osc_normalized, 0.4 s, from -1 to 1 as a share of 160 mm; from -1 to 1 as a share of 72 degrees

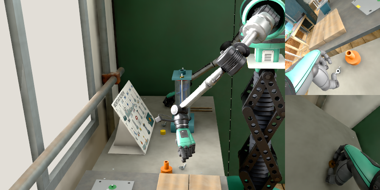R 523 -260 -3, 0 0 -100, 97 -25 0, 20, tips 17 23 106, 17 72 107, 6 43 74, -10 40 66, -21 39 60. L 348 502 49, 0 0 -100, 36 -93 0, 19, tips 17 -23 106, 17 -70 108, 7 -44 74, -10 -40 66, -22 -39 60. Base. Camera 165 1783 795, 25 -91 -32, -97 -25 -5

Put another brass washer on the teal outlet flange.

[-0.006, -0.006, -0.009, 0.000, 0.000, 0.000, 0.58, 0.000, 0.000, 0.000, 0.000, 0.000, 0.000, 0.000, 0.000, 0.000, 0.000, 0.000, 0.000, 0.000, 0.000, 0.000, 0.000, 0.000, 0.000, 0.000, 0.000, 0.000, 0.61, 0.000, 0.000, 0.000, 0.000, 0.000, 0.000, 0.000, 0.000, 0.000, 0.000, 0.000, 0.000, 0.000, 0.000, 0.000, 0.000, 0.000, 0.000]
